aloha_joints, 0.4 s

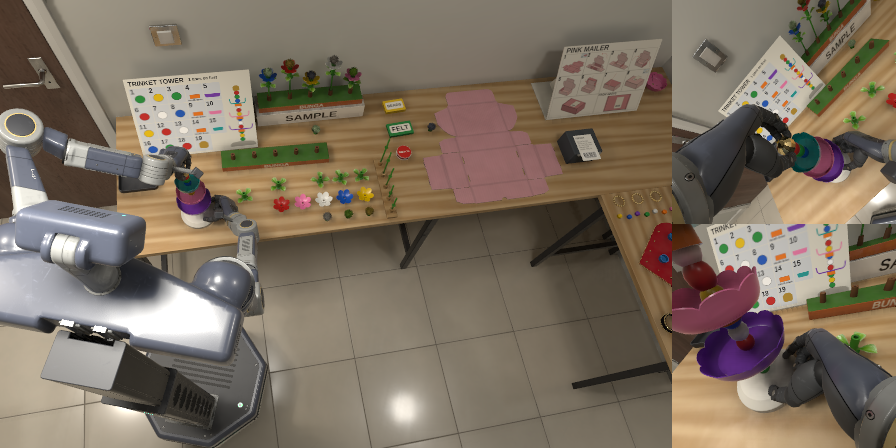R joints -1 17 -18 41 90 -30 -40, 504 28 35, -5 77 -64, 100 7 0, 31, tips 16 15 125, 15 79 125, 7 44 74, -10 40 66, -21 39 60. L joints 22 96 -115 102 51 -66 99, 501 64 299, 0 1 -100, -100 -7 0, 21, tips 17 -30 123, 24 -66 124, 6 -66 124, -10 -40 61, -21 -40 55. Torso joints 723. Base. Camera -198 -405 1685, 41 -1 -91, 17 -98 8
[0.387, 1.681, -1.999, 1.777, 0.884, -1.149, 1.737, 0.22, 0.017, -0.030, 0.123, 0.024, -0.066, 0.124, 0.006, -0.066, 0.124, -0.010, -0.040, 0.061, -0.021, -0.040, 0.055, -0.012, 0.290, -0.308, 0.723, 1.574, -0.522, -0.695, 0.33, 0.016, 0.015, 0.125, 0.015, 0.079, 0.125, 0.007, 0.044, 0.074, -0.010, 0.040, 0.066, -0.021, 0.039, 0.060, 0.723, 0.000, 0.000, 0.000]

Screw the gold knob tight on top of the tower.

[0.533, 1.827, -2.139, 1.742, 1.168, -0.463, 0.906, 0.06, 0.018, -0.061, 0.109, 0.022, -0.050, 0.120, 0.006, -0.051, 0.118, -0.010, -0.041, 0.057, -0.021, -0.040, 0.052, -0.018, 0.285, -0.304, 0.716, 1.586, -0.515, -0.719, 0.32, 0.008, 0.016, 0.124, 0.014, 0.079, 0.125, 0.007, 0.044, 0.074, -0.010, 0.040, 0.066, -0.021, 0.039, 0.059, 0.722, 0.000, 0.000, 0.000]
